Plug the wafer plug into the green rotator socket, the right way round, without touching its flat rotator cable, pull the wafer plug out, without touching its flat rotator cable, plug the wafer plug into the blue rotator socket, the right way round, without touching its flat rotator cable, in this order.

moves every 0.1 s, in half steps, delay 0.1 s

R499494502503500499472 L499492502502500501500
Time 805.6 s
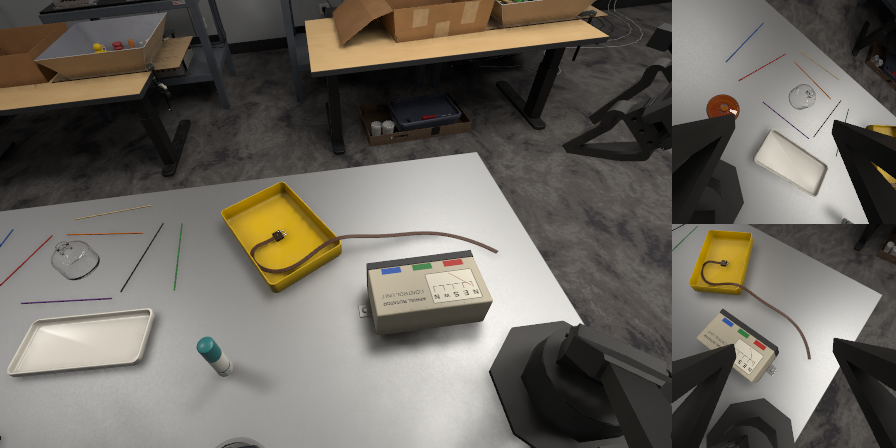C548 R563561338459579545571496571066 L335564312498580560582467547066

R500492504503496497500
R502490507503488493500
R503486514505474487500
R506480524507462481500
R507476533509450476500
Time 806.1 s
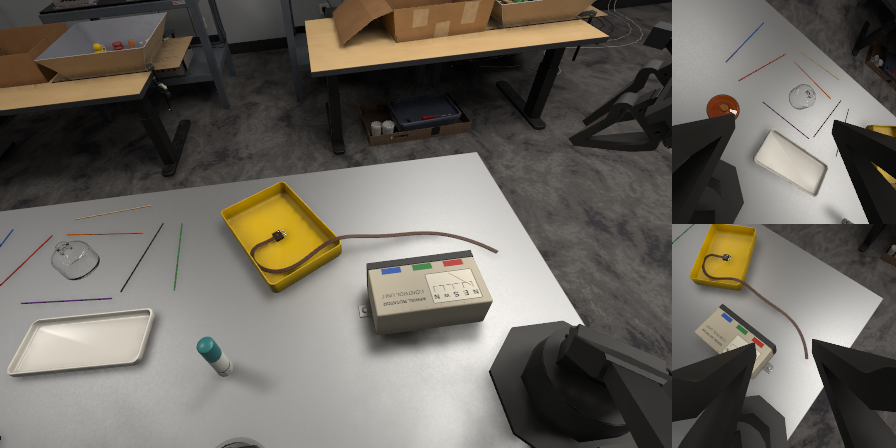C548 R563561339459581542565493576038 L335564312498580560582467547066

R506476541509438471500
R504478553511422466500
R499480564512410462500
R491484576515400461500
R483490584515396461500
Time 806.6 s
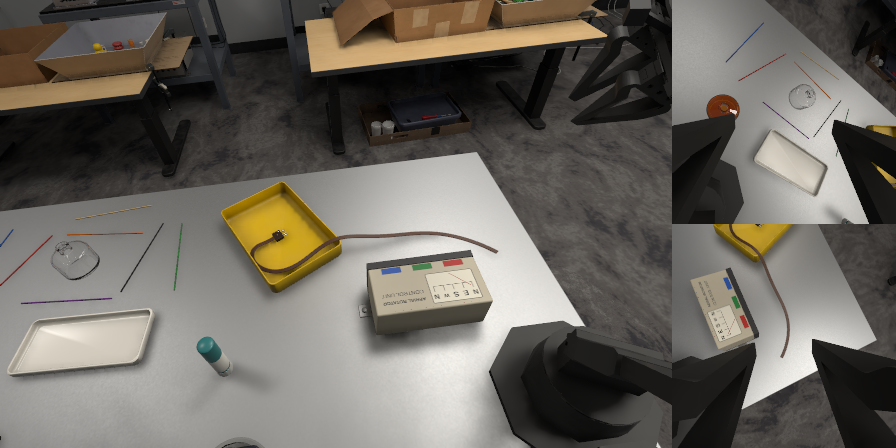C548 R564559348460588526517479596038 L335564312498580560582467547066

R472496590517392461500
R462502595516390463500
R449508596515390465500
R436516596515390467500
R422522593514390469500
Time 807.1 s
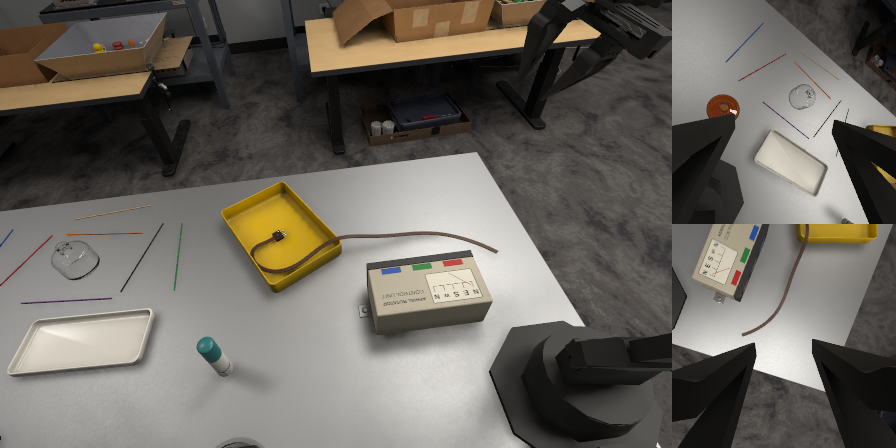C548 R558561366471595507440476576038 L335564312498580560582467547066

R410528590513388471500
R396534583512386473500
R386538575510386474500
R375544564509388476500
R366548554507390475500
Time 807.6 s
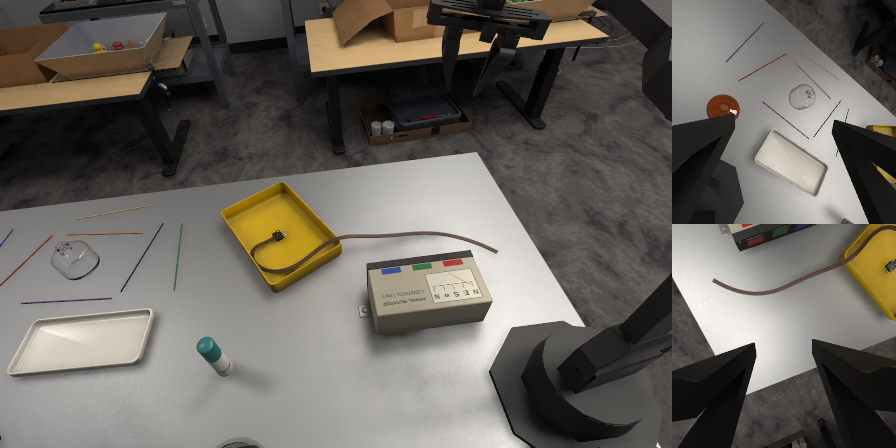C548 R539570383490599496401490507038 L335564312498580560582467547066

R360552541507392477500
R356554531506394479500
R356558518504396478500
R360560507504400478500
R364560493501402479500
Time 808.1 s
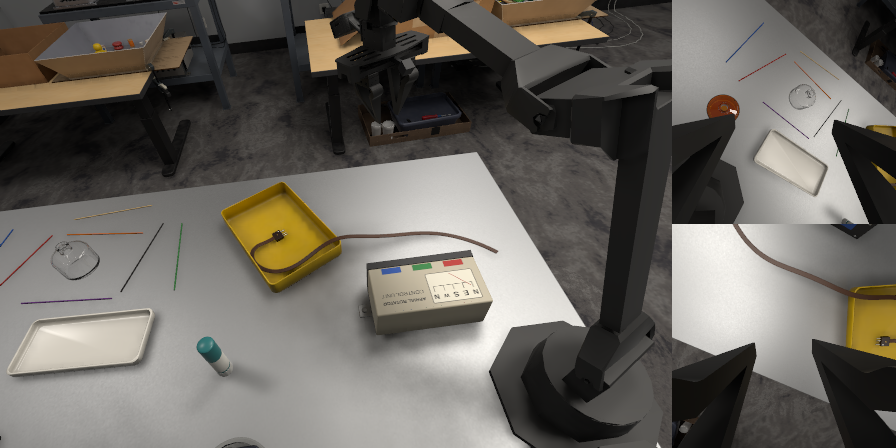C548 R512583390510599496424505436038 L335564312497580560582467547066

R364558481501406479500
R366558469501408479500
R370558459501410481500
R377558452501414481500
R387556453498420482500
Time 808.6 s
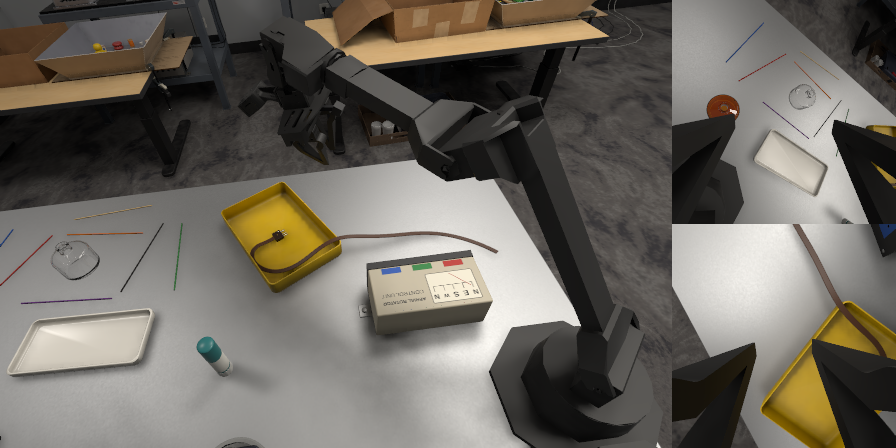C548 R486599385525597506481511402038 L335564312497580560582467547066

R399554456500428483500
R409554459499434485500
R422552464498442489500
R430552469497448490500
R446548480496456494500
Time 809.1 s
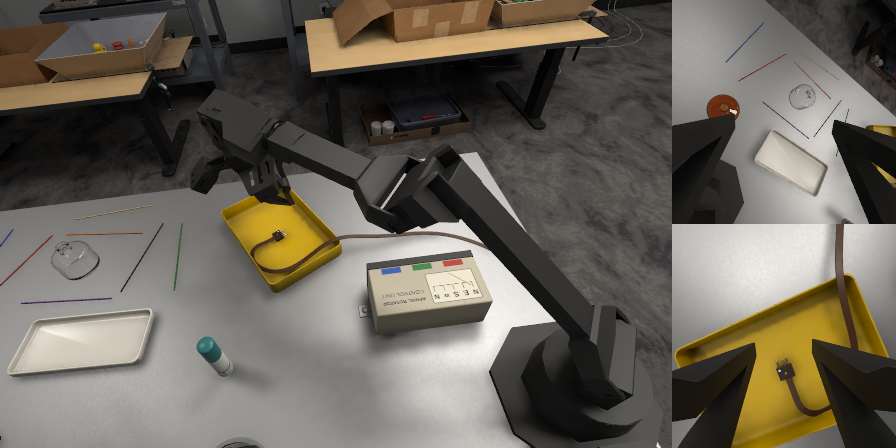C548 R467614376533593516531506405038 L335564312497580560582467547066

R457544488495464496500
R469538497496470499500
R476530502497476501500
R482522504499482502500
R486516503497486501500
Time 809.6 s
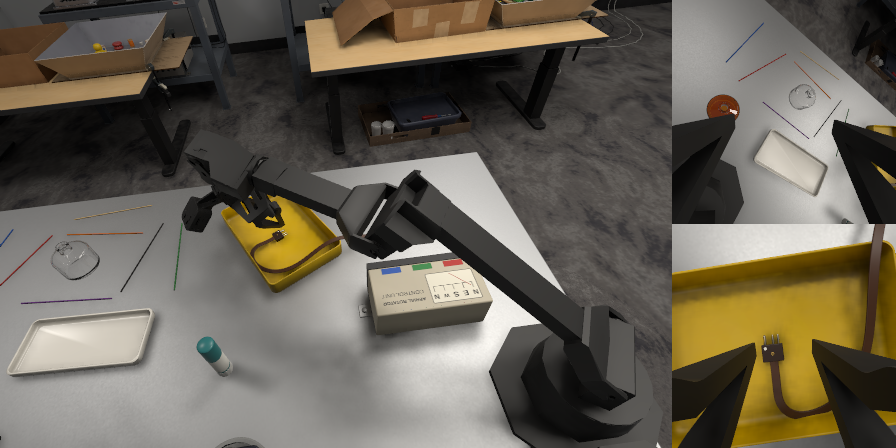C548 R461625374533593519552499415038 L335564312497580560582467547066

R489508500
R490496498
hold
hold
R485494505504496506500
R479506509506496507500
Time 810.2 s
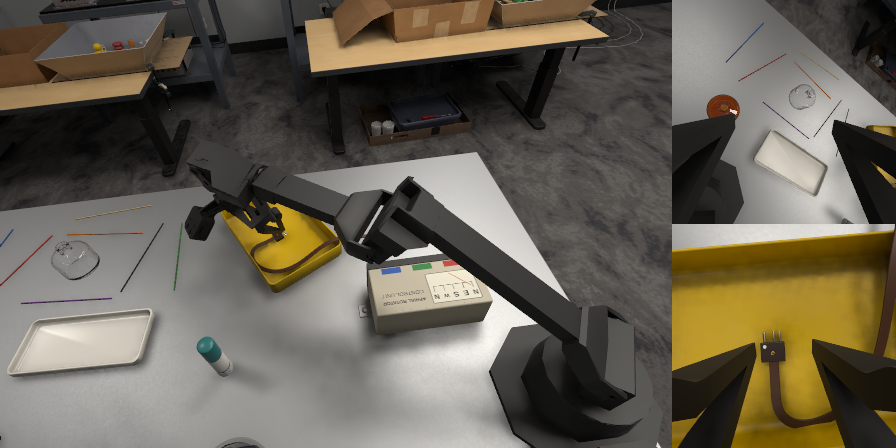C548 R460629374534592519556497417038 L335564312497580560582467547066

R477514510507498509500
R478510507507500511500
R482506504507500511500
R488504498
R491490496
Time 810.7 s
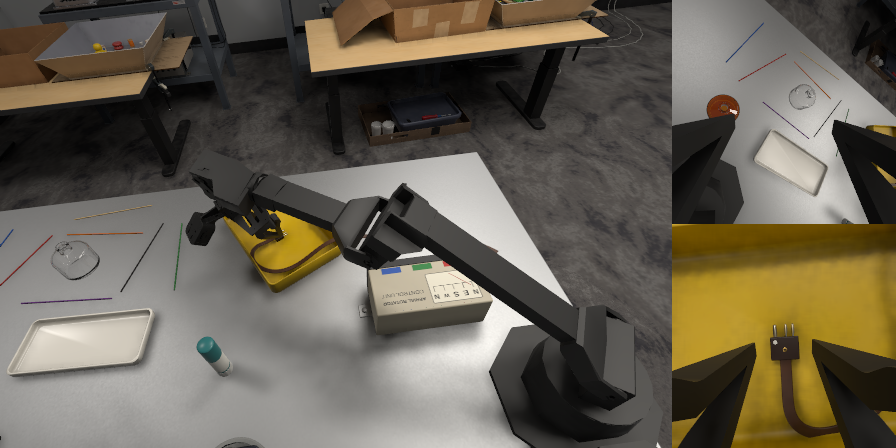C548 R458635375531593521556500417038 L335564312497580560582467547066

R488470498
hold
hold
R490460498503498508500
R493458497504498506500
R491460496
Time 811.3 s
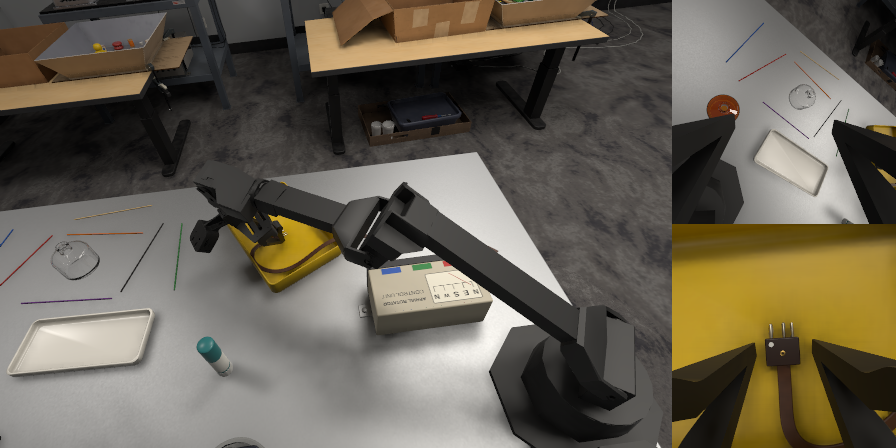C548 R458639375532593521556499417038 L335564312497580560582467547066

R489462496503496508500
R489462496503498508500
R489460494
R489458494503500508500
hold
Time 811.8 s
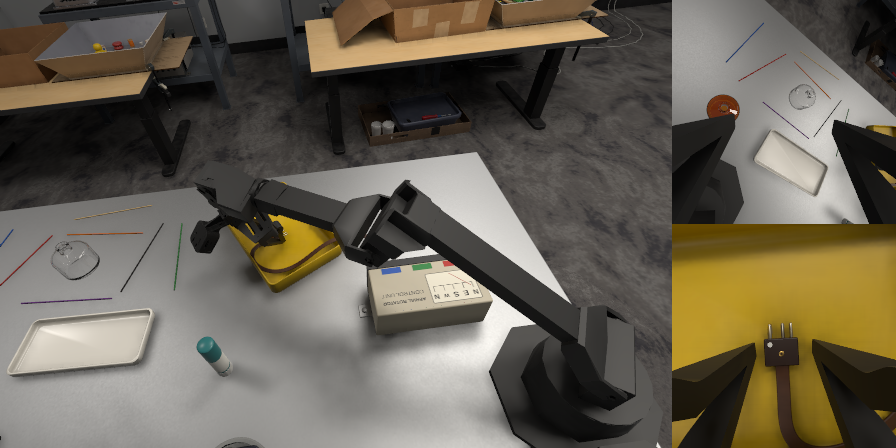C548 R458639375532592521557499418038 L335564312497580560582467547066

hold
hold
R488448498505498510500
R490442498
R487452500503496508500
R487468500502496505500
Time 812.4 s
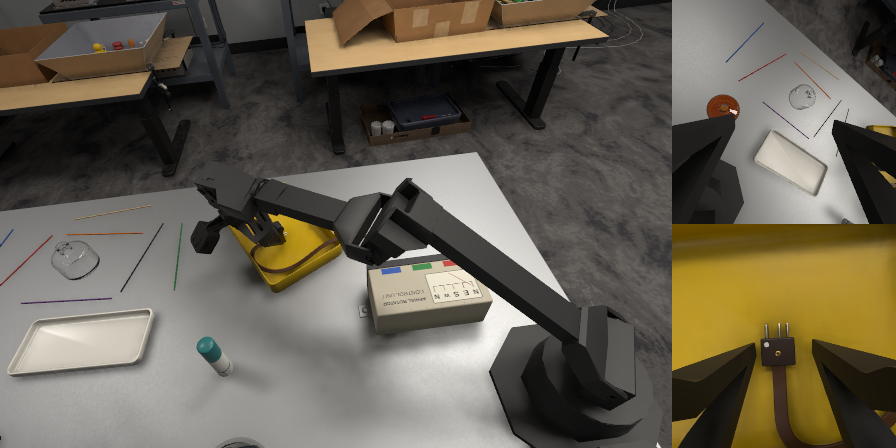C548 R459639375532593521557499418038 L335564312497580560582467547066

R488478498
R491488496502500505500
R491492496
hold
R493488497
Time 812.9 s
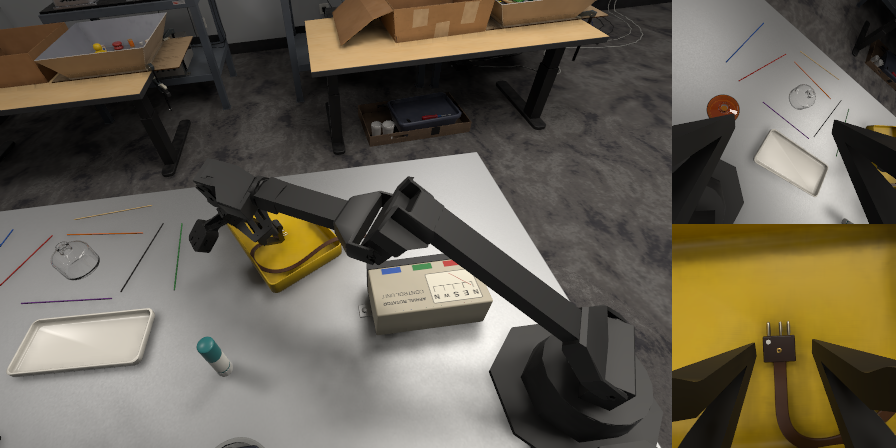C548 R458638375531593521557500418038 L335564312497580560582467547066

hold
hold
R498492495
R501496492501500503500
R501492492501500503500
R499492491499500502462
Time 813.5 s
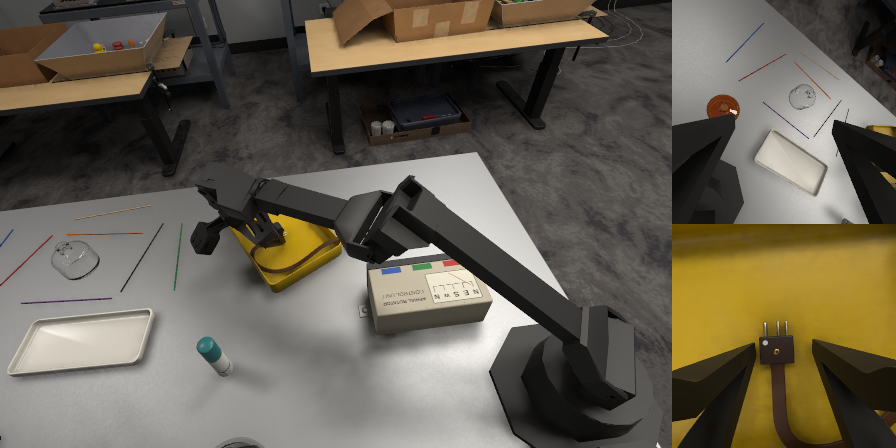C548 R459639374531593522557500418038 L335564312497580560582467547066

hold
hold
hold
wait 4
R497470492500500504500
R495450492502504505500
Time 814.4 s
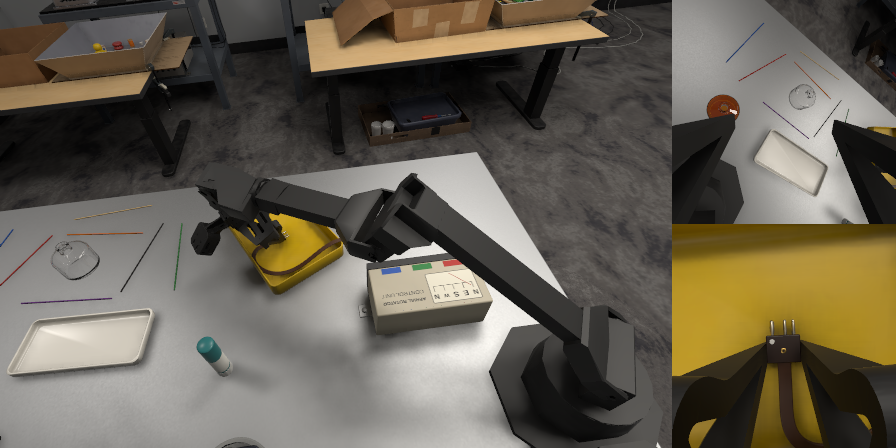C548 R459639374531593522557500418021 L335564312497580560582467547066

R501436492504524506500
R507418494506546507500
R516398497517572513500
R532394501527592512500
R551400506543604512500
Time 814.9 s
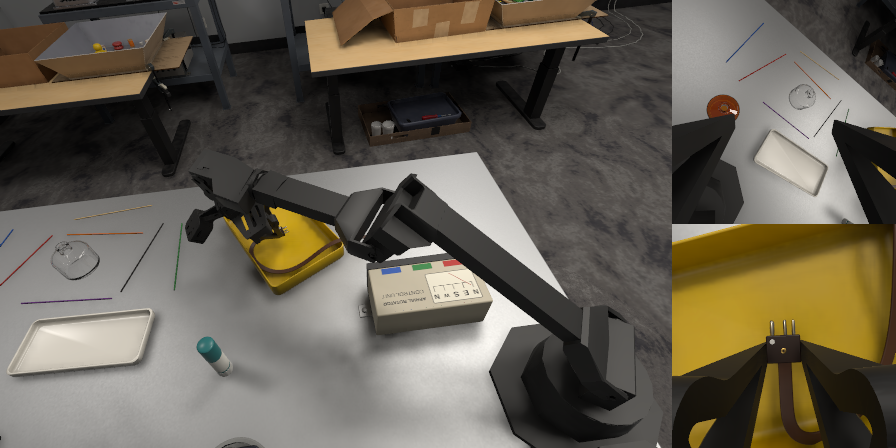C548 R460632372534593517539503408021 L335564312497580560582467547066

R564396511556606510500
R579410513559606501500
R587434514556606493500
R590460517544608487500
R592474518532610484500
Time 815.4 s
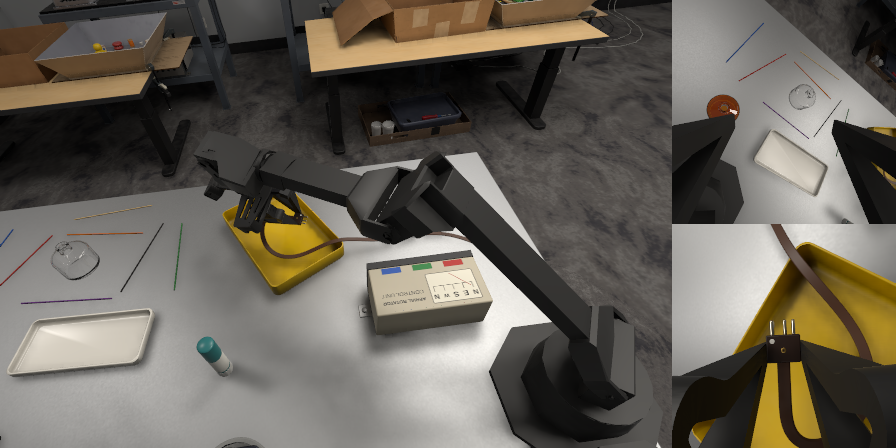C548 R473622372547587517468535412021 L335564312497580560582467547066

R594476518519610488500
R594484516507610492500
R591482515503606499500
R589480512501596503500
R586474511502572505500
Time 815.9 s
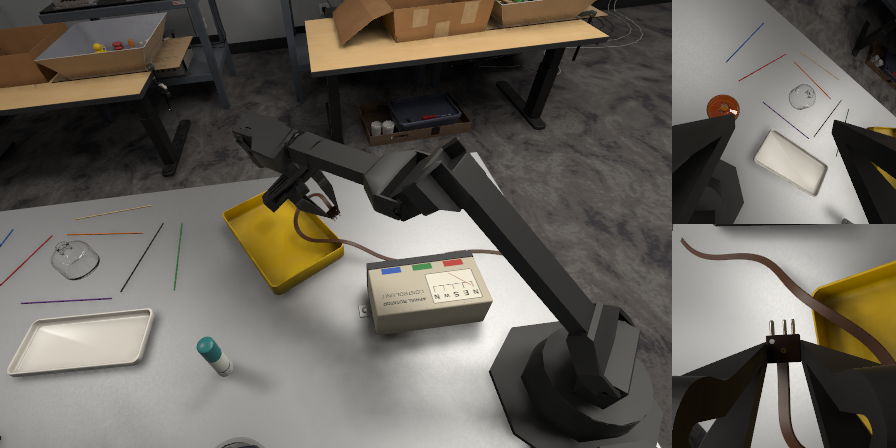C548 R491622374558580486422550463021 L335564312497580560582467547066

R579464511503544508500
R576468509
R574474509
R567476508
R559476507507500505500
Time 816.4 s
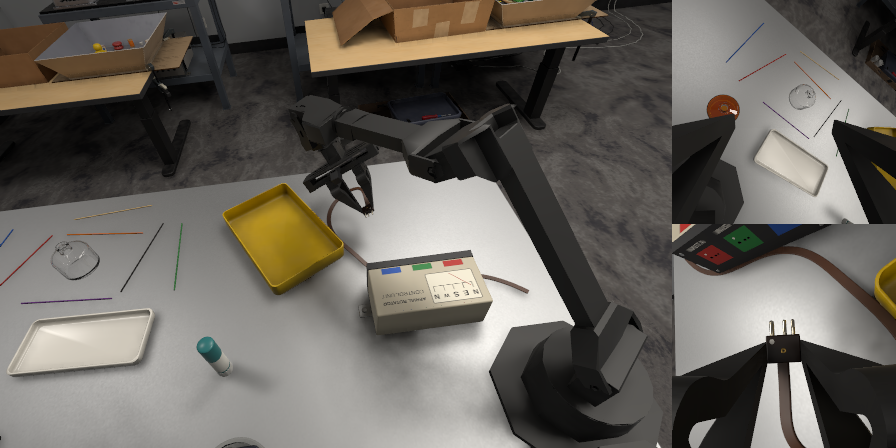C548 R508622376551579467414551489021 L335564312497580560582467547066

R547474507
R534474506
R521474508
hold
R506472507
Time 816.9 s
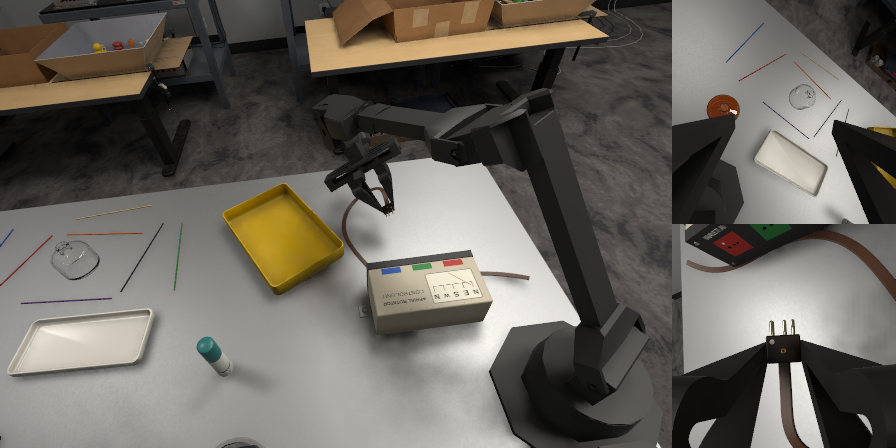C548 R516623377551579467414551489021 L335564312497580560582467547066

hold
R503472503
R504476495505500510500
R508480484503500516500
R515486467503500527500
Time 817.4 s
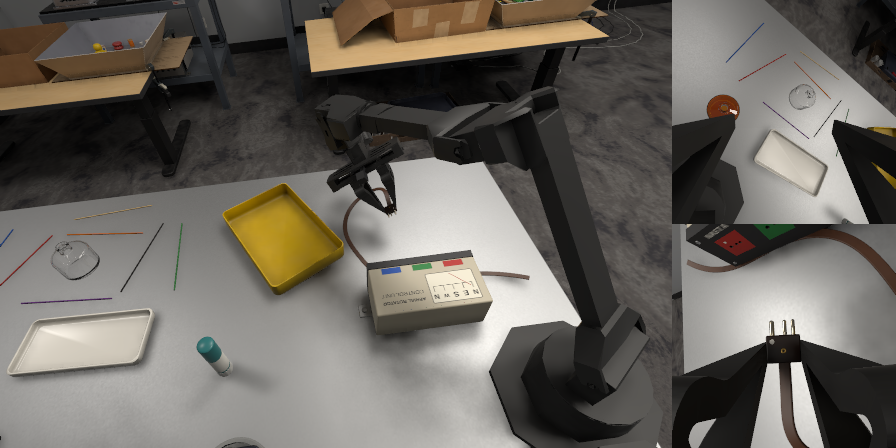C548 R517623376550580467414550489021 L335564312497580560582467547066

R522490453500502539500
R528496442499502547500
R531500439499504549500
R529500440499504549500
R524500447499504549500
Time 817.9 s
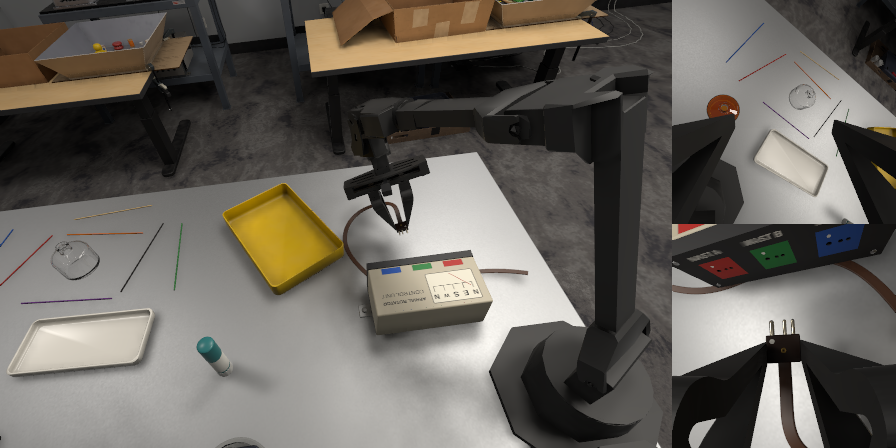C548 R522626365530588464404527488021 L335564312497580560582467547066

R518496458499502547500
R515494471501502543500
R508490486
hold
R498486499503502510500
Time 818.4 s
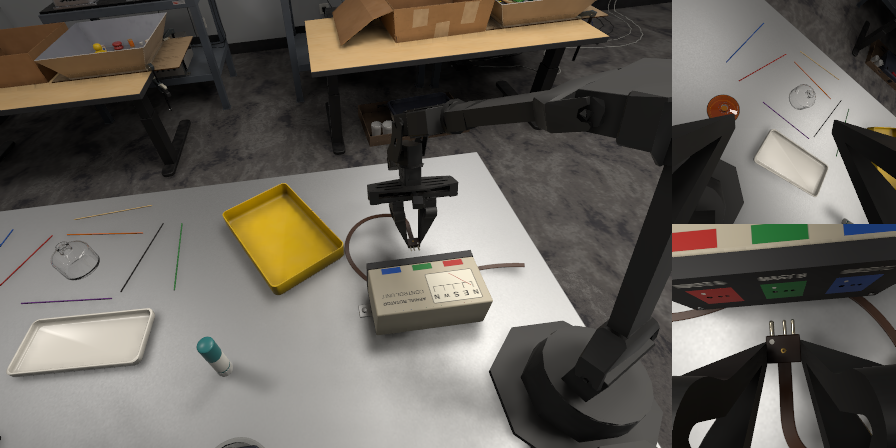C548 R526628358506592461401502488021 L335564312497580560582467547066

hold
hold
R496492499509498504500
R495500492513496500500
R493506485515494499500
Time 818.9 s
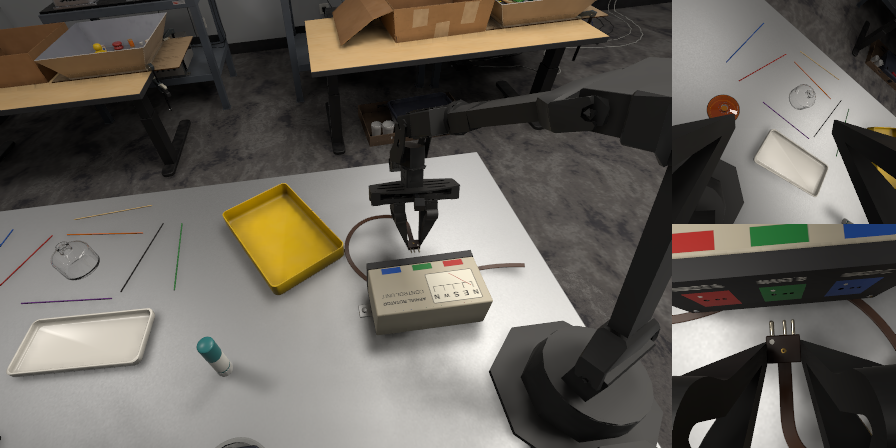C548 R526629357504592461401500489021 L335564312497580560582467547066

R493506478515494501500
R493500478
R494494483
hold
hold
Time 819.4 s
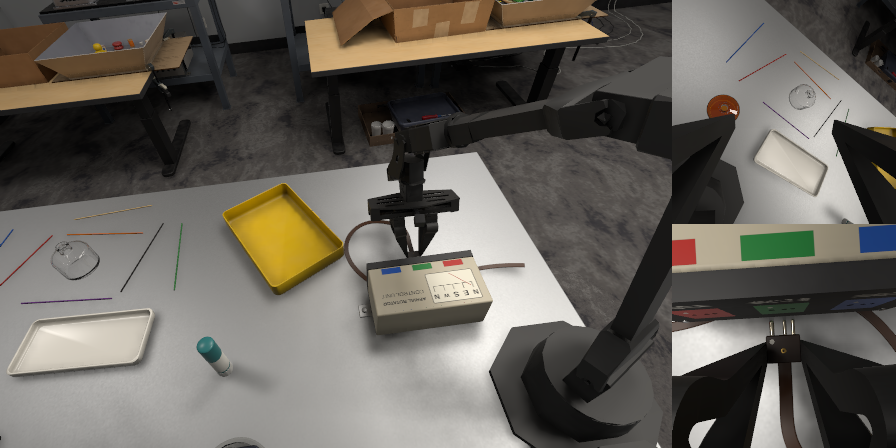C548 R526632353506594466401502486021 L335564312497580560582467547066

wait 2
R496486500
R496486499506500502500
hold
R497484497504500501500
R495484496504500501500
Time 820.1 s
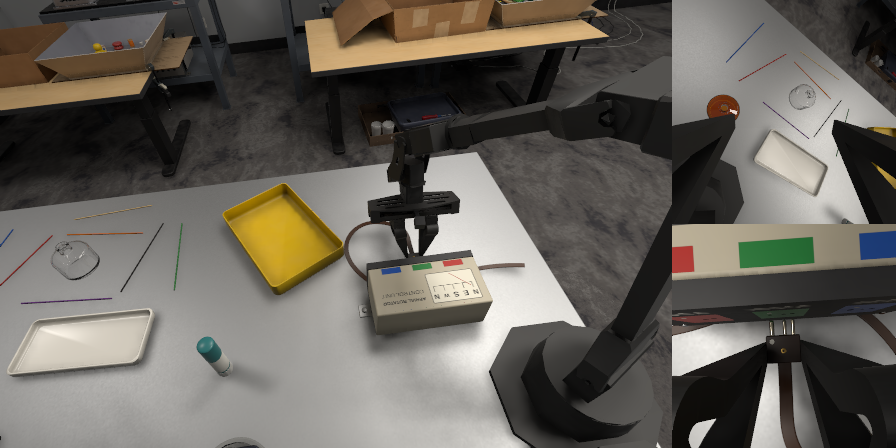C548 R526632353506594466401502486021 L335564312497580560582467547066

R496484494
R495486492
R493486489
R494488487501500503500
R493486485
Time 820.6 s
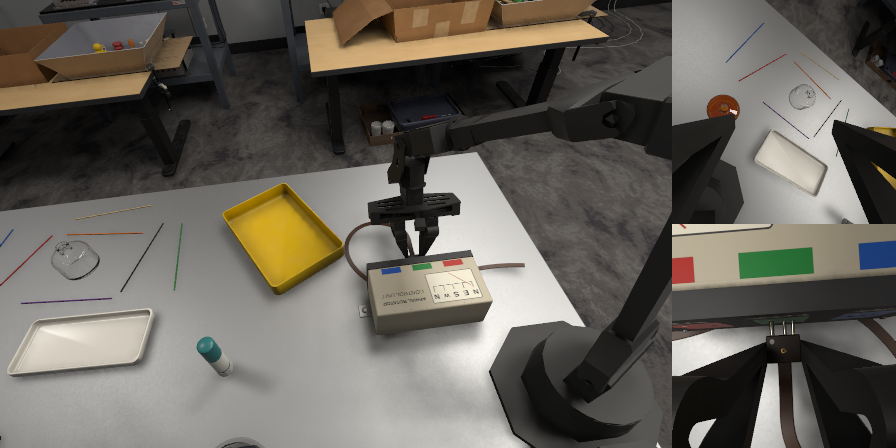C548 R526632352507594466401502486021 L335564312497580560582467547066

R492488486499498502500
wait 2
R490490486497496501500
R492492482496494500500
R492494471494492500500
R493494463492492499500
R493496457490494498500
R494496455
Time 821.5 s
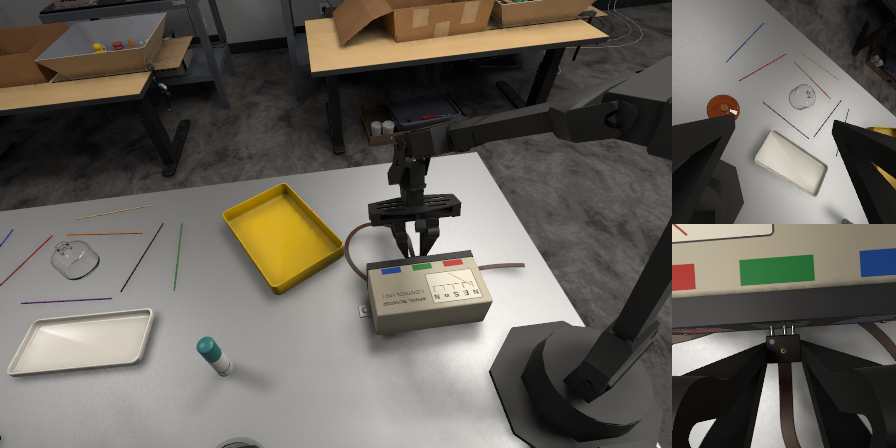C548 R526632351507594466401502486021 L335564312497580560582467547066

R494496453
R495496451
R494496453
R494496455
hold
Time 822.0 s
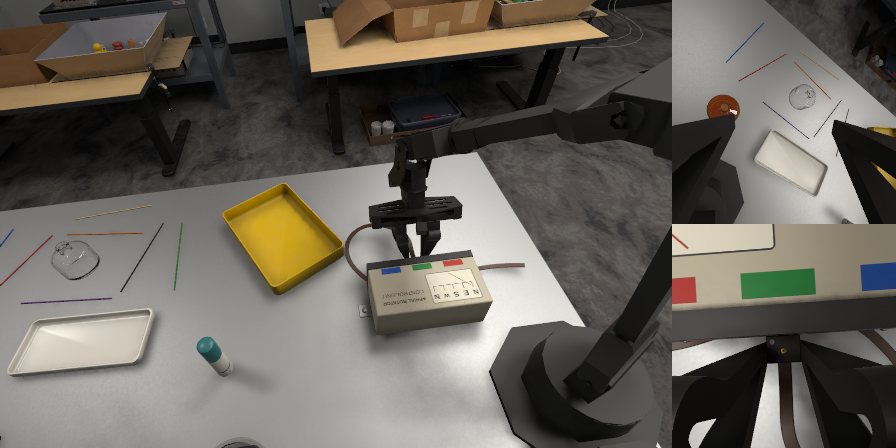C548 R526632349507594465401502486021 L335564312497580560582467547066

hold
R494494483496498500500
R493490506501500503510
R493490512503500503507
hold
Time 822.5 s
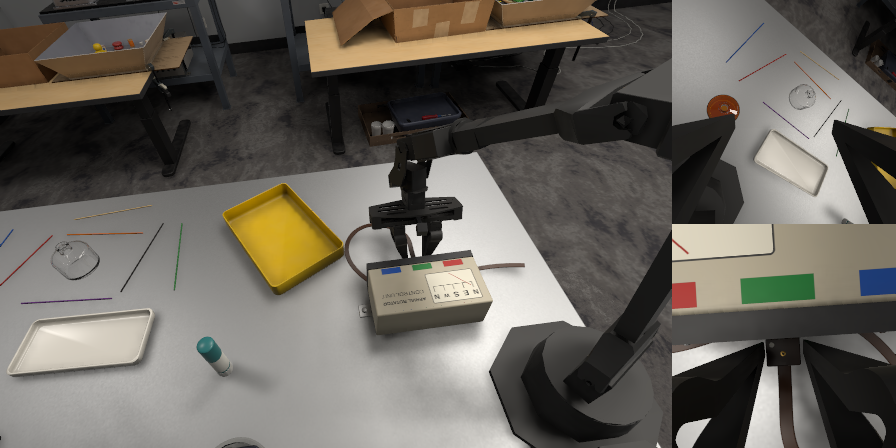C548 R526632349507593465401502486030 L335564312497580560582467547066

hold
hold
hold
hold
hold
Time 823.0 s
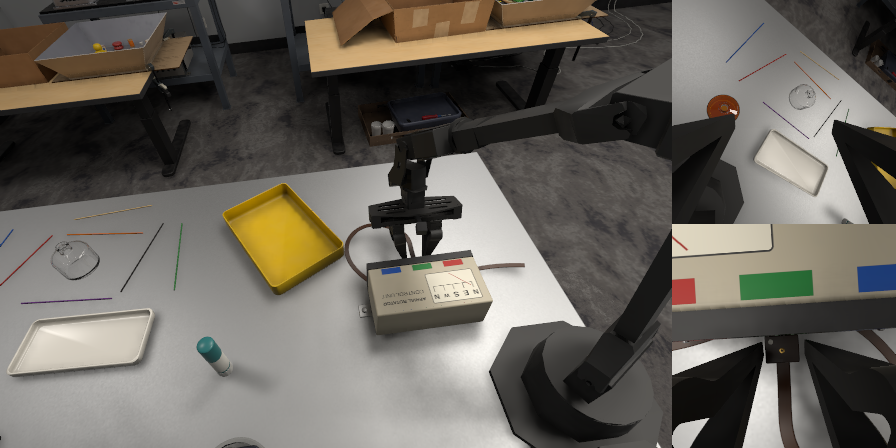C548 R526632349506594466401502486028 L335564312497580560582467547066

hold
R495492513504500501472
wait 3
R496488516507502505500
R501484520511504504500
R502480529515504506500
R500480540
